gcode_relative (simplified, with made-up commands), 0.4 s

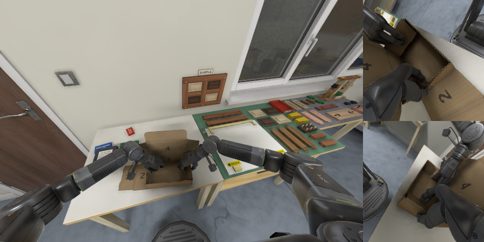R 382 -99 57, 0 0 -100, 6 100 0, 32, tips 16 27 123, 24 72 126, 6 77 125, -10 41 62, -22 40 56. L 430 113 30, 20 27 -94, 9 95 29, 25, tips 17 -42 122, 21 -56 121, -2 -108 122, -13 -106 122, -27 -103 103. Base. Camera 71 -13 708, 73 -11 -67, -15 -99 0

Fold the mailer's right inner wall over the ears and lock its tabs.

T1 G91 G1 X-0.1 Y-5.1 Z0.0 A-2.9 B0.3 C0.0 S10.0
T1 M100 (thumb) 0.1 4.2 -0.8
T1 M100 (index) -0.8 -5.6 -1.2
T1 M100 (middle) 0.0 -5.1 -1.1
T1 M100 (ring) 0.2 -0.2 -1.1
T1 M100 (little) 0.7 0.1 -1.2
T2 G91 G1 X0.0 Y0.0 Z0.0 A0.0 B0.0 C0.0 S10.0
